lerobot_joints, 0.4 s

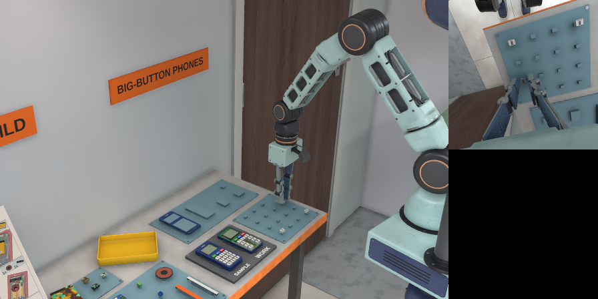R joints -15 34 -12 113 12 35 -14, 479 42 36, 0 0 -100, -17 99 0, 22. Torso joints 353. Base. Camera -467 1121 898, 67 -59 -44, -66 -75 0
{"j1.pos": -14.7, "j2.pos": 33.7, "j3.pos": -11.6, "j4.pos": 112.5, "j5.pos": 11.6, "j6.pos": 35.0, "j7.pos": -14.2, "grip.pos": 16, "t1.pos": 352.9, "forward.pos": 0.0, "left.pos": 0.0, "turn_left.pos": 0.0}

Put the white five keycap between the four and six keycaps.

{"j1.pos": -14.7, "j2.pos": 34.2, "j3.pos": -11.5, "j4.pos": 112.7, "j5.pos": 11.7, "j6.pos": 34.2, "j7.pos": -14.2, "grip.pos": 16, "t1.pos": 353.0, "forward.pos": 0.1, "left.pos": 0.1, "turn_left.pos": 0.0}
